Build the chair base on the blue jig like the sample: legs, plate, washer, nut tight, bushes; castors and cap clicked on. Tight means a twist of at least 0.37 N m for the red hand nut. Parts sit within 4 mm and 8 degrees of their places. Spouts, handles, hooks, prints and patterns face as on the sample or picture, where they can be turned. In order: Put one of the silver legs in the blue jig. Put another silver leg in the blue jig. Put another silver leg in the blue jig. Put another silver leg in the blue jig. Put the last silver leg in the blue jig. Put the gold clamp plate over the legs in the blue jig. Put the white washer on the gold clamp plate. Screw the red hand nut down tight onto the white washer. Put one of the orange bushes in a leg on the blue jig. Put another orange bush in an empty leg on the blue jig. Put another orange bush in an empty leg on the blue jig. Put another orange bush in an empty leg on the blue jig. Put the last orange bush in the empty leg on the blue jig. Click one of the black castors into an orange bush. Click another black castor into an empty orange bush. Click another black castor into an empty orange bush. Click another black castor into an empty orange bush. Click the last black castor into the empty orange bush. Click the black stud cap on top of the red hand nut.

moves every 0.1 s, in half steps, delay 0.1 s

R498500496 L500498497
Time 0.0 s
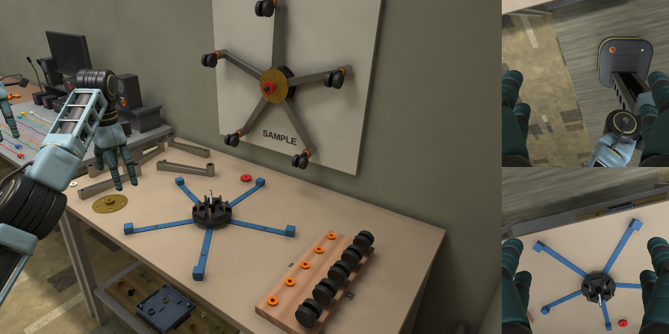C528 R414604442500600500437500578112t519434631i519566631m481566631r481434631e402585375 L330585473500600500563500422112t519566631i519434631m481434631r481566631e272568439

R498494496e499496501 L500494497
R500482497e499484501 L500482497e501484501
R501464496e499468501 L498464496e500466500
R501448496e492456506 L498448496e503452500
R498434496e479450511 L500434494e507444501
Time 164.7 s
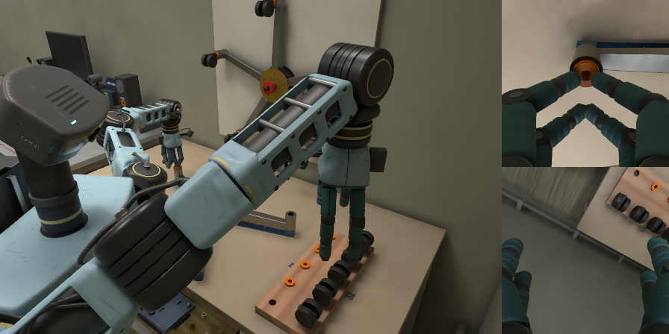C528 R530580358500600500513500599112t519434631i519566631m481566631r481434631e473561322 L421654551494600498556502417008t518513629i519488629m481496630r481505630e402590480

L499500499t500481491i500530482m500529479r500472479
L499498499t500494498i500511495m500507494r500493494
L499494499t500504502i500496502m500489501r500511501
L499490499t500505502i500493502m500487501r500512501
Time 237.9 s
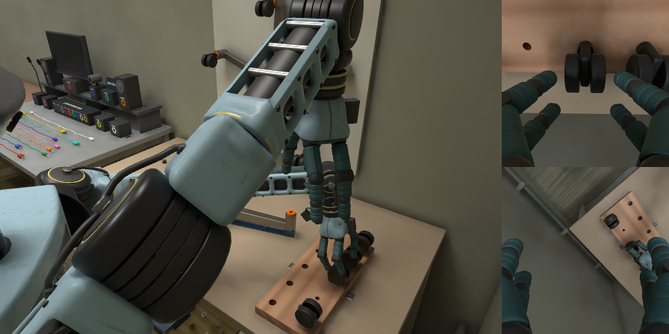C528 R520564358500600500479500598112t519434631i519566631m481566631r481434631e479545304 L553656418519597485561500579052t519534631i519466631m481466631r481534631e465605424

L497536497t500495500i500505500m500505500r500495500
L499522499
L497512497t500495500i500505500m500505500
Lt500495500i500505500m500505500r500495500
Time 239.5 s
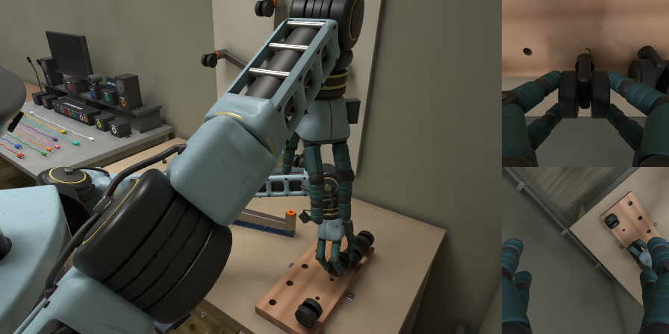C528 R520564358500600500479500598112t519434631i519566631m481566631r481434631e479545304 L549652418519597485563499578036t519525630i519473631m481473631r481526630e460605430

L384460508500534503500
L374466510499538504500
L370472509497540503500
L369476511497542503500
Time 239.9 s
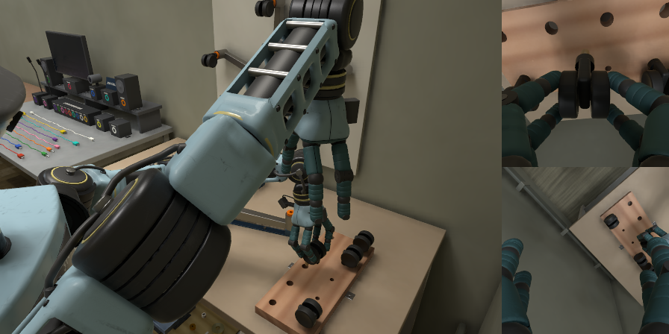C528 R520564358500600500479500598112t519434631i519566631m481566631r481434631e479545304 L530646420516597483576499565036t519525630i519473631m481473631r481526630e445605443

L369478511497544503500
L366480511497546503500
L366482511496546502500
L366484511496546502500
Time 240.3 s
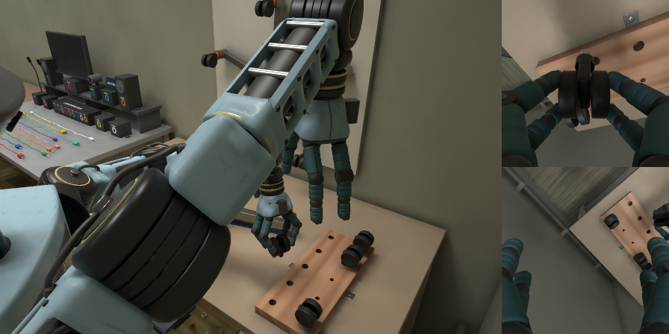C528 R520564358500600500479500598112t519434631i519566631m481566631r481434631e479546304 L508642422511597478590500543036t519525630i519473631m481473631r481526630e426601452

L367484509496544502500
L367484509494544503500
L369486508493542502500
L370488506493540502500
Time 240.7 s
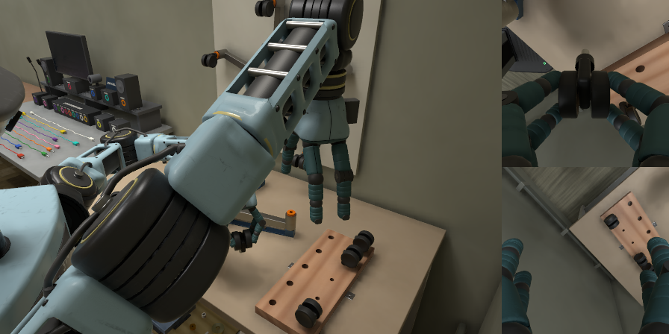C528 R520564358500600500479500598112t519434631i519566631m481566631r481434631e479546304 L486640424504597475598500519036t519525630i519473631m481473631r481526630e406589455

L374490505493536499500
L391494504493530499500
L415498501496522499500
L446500500497514500500
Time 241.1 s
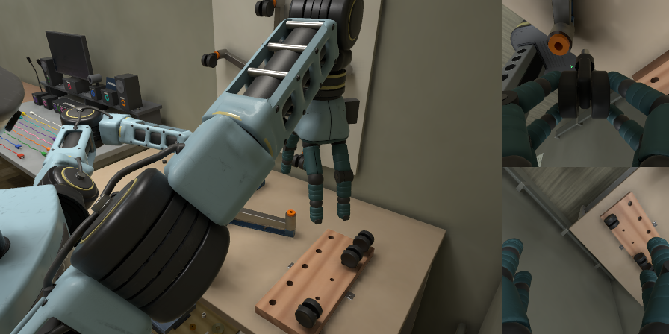C528 R520564358500600500479500598112t519434631i519566631m481566631r481434631e479546304 L465638425500596471600500499036t519525630i519473631m481473631r481526630e389574450

L473500500
L490500499
hold
hold
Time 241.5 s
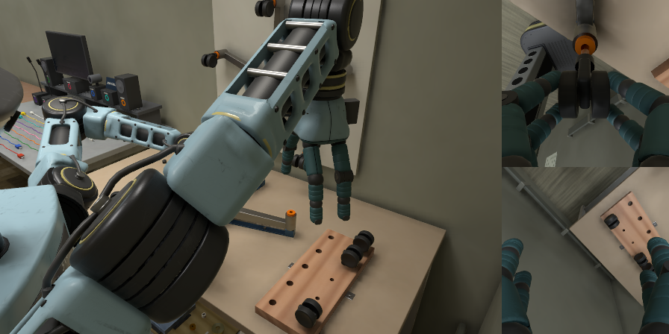C528 R520564358500600500479500598112t519434631i519566631m481566631r481434631e479546304 L461639426499595470600500495036t519525630i519473631m481473631r481526630e386571449

hold
L499506499499502501500
L500512497
L501514499
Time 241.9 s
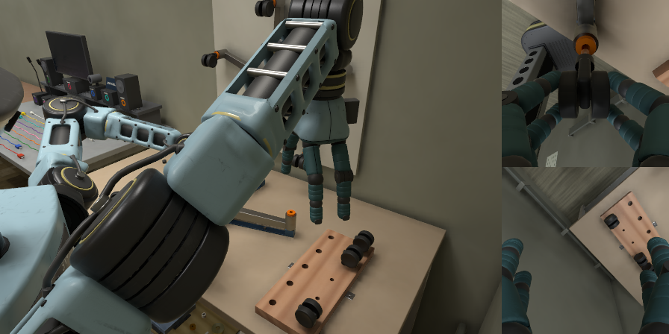C528 R520564358500600500479500598112t519434631i519566631m481566631r481434631e479546304 L461640426498595469600500494036t519525630i519473631m481473631r481526630e387572449

L500512497
L499512499
L497512497t500471488m500546473
hold
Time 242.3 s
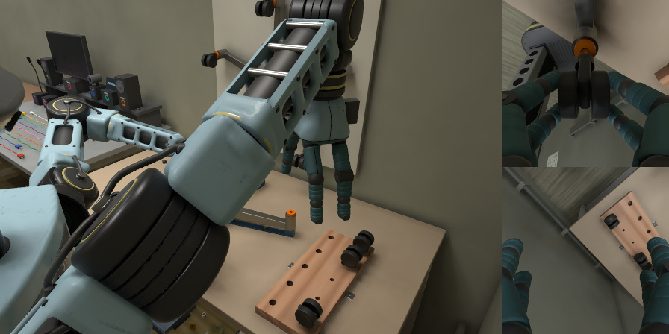C528 R520564358500600500479500598112t519434631i519566631m481566631r481434631e479546304 L461642426497595469600501494036t519525630i519473631m481473631r481526630e388572450

hold
hold
hold
L499506499
L499514499
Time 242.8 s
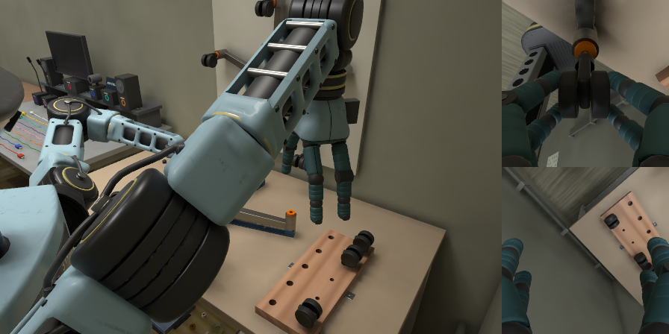C528 R520564358500600500479500598112t519434631i519566631m481566631r481434631e479546304 L461643426497595469600501494036t519525630i519473631m481473631r481526630e388572450

L499520499
L497520497
L498518496
L498518496
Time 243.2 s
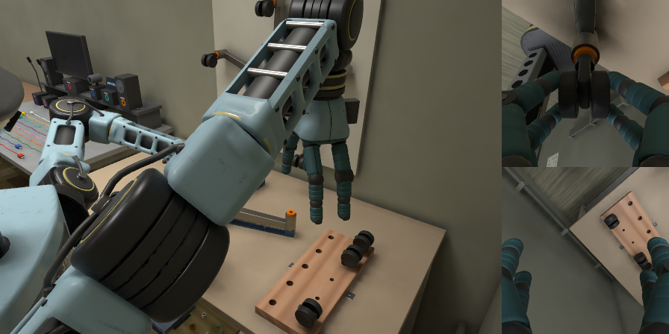C528 R520564358500600500479500598112t519434631i519566631m481566631r481434631e479546304 L461646426498595469600501494036t519525630i519473631m481473631r481526630e389573450

L498522496
L498526496499500501500
L498526496t500470486
hold
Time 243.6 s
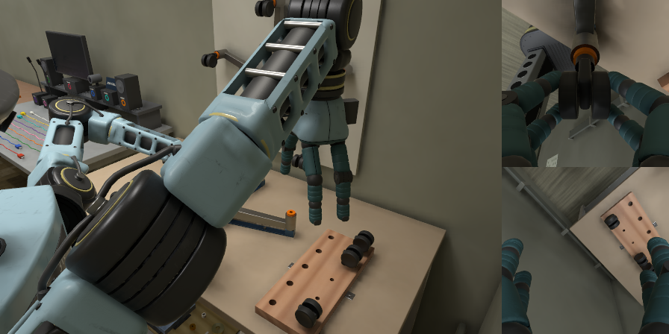C528 R519564357500600500479500598112t519434631i519566631m481566631r481434631e479546305 L461646425498595470600500494036t519525630i519473631m481473631r481526630e389573450

L498524496
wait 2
L498516496
L499508499
L499502499
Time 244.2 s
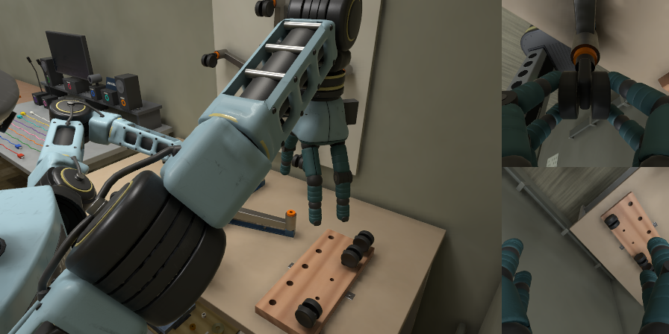C528 R519564358500600500479500598112t519434631i519566631m481566631r481434631e479546305 L461646425497595470600501494036t519525629i519473630m481473631r481526630e389573450

L499496499
L499496499
hold
L499496499
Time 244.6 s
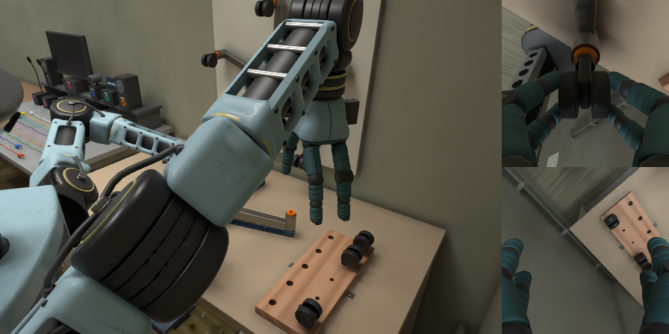C528 R520564358500600500479500598112t519434631i519566631m481566631r481434631e479546305 L461646426497595469600501494036t519525629i519473630m481473631r481526630e389573450

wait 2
L499498499
L499500499t500477492i500537484m500537483r500465484
Lt500492498i500513497m500514497r500487497
L499498499t500501500i500499500m500499500r500501500
L499496499t500503500i500497500m500497500r500503500
L499492499t500504500i500496500m500495500r500504500
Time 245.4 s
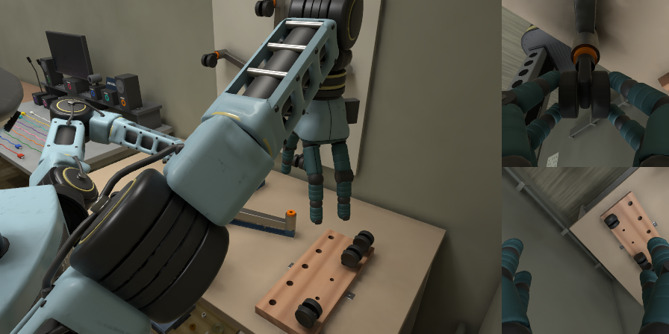C528 R520564358500600500479500598112t519434631i519566631m481566631r481434631e479546304 L461646426497595469600501494041t519528630i519470631m481471631r481528631e389573450

L499478499t500506501i500495500m500494500r500506500
L498462496
L498438496m500498500e490500496
L498422496
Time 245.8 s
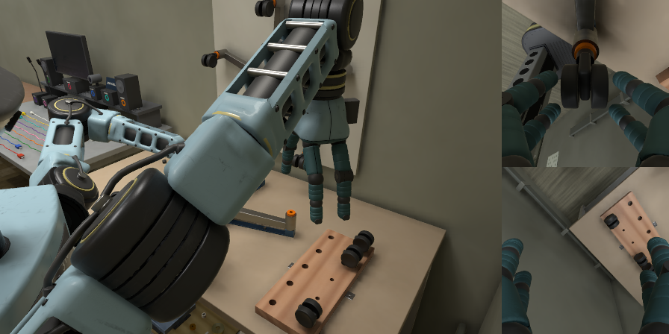C528 R520564358500600500479500598112t519434631i519566631m481566631r481434631e479546304 L461641426497595469600501494051t519533631i519466631m481466631r481534631e388572450

L497424497
L499438499
L499462499
hold
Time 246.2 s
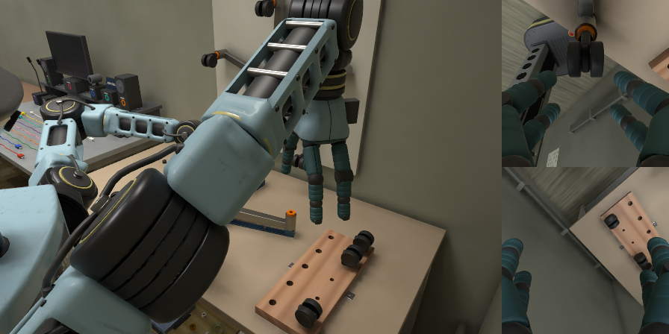C528 R520564358500600500479500598112t519434631i519566631m481566631r481434631e479546304 L461629426497595469600501494052t519534631i519466631m481466631r481534631e386572449

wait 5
L498500496
hold
hold
B502502496
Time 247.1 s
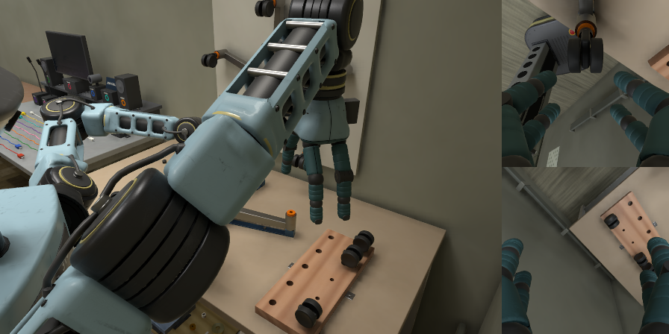C528 R520564358500600500479500598112t519434631i519566631m481566631r481434631e479546304 L461629426497595469600501494052t519534631i519466631m481466631r481534631e386572449

B507509484
B516518466
B524526450
B529531439
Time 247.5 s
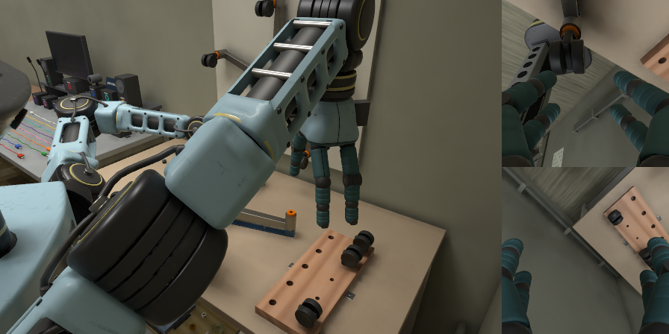C528 R525564355500600500488500599112t519434631i519566631m481566631r481434631e481546306 L473629427495595470599501485052t519534631i519466631m481466631r481534631e402572458

B532534433
B533534432
B530531437
B525526448
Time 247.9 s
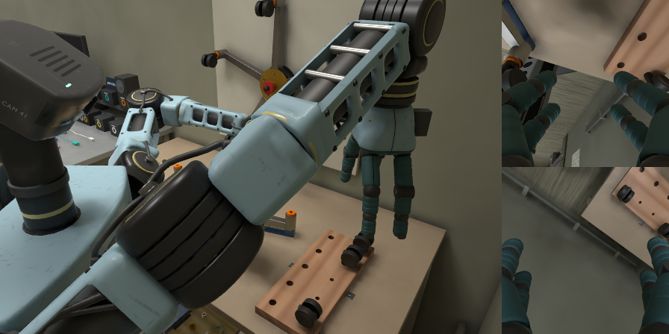C528 R542565348499600500507500600112t519434631i519566631m481566631r481434631e487546307 L503629429488595471594501466052t519534631i519466631m481466631r481534631e438572472

B518519462
B509511480
hold
hold
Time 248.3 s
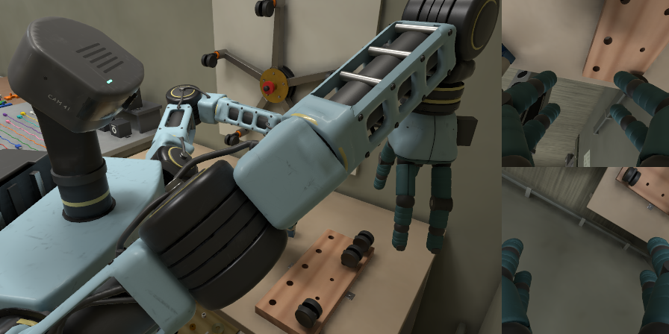C528 R547564345499600500514500599112t519434631i519566631m481566631r481434631e489545307 L514629428486595472591501460052t519534631i519466631m481466631r481534631e452572476

hold
hold
hold
hold
